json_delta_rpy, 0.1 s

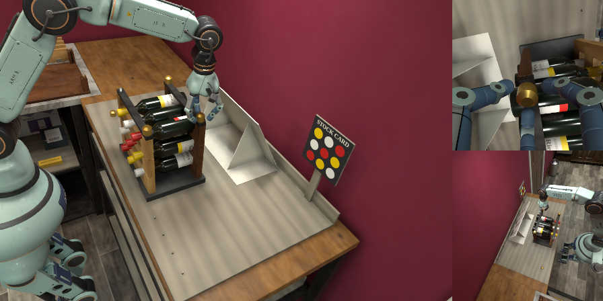R 522 -135 299, 0 0 -100, -77 64 0, 40, tips 0 -28 146, 24 14 147, -24 14 146. Base. Camera 121 -854 868, 44 62 -65, 86 -50 11

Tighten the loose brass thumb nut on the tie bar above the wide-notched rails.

{"arm": {"position": {"x": 0.0, "y": -0.1, "z": -1.0}, "rotation": {"roll": 0.0, "pitch": 0.0, "yaw": 4.0}}}
